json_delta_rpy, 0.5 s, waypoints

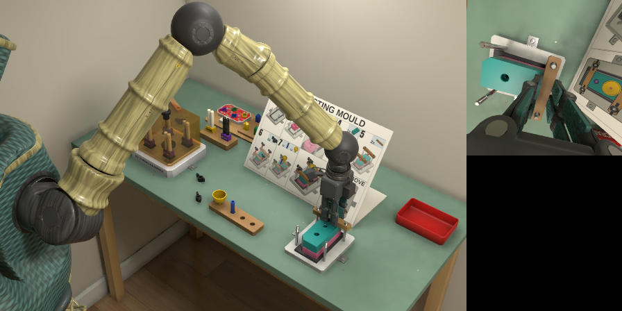R 550 -708 85, 1 0 -100, 98 -21 1, 19. Base. Camera -669 -1052 1230, 70 38 -60, 47 -88 0

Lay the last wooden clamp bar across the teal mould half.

{"arm": {"position": {"x": 0.0, "y": -0.4, "z": 6.6}, "grip": 0.27}, "base": {"forward": 0.1, "left": 0.0, "turn_left": 0.0}}
